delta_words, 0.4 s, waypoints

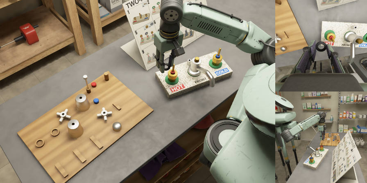R 93 781 709, -1 100 0, 90 1 44, 33. Base. Camera 943, -1 80 60, 100 1 0

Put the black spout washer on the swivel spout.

R right 90 up 1 away 50 tipaway 0 close 5 B500500500
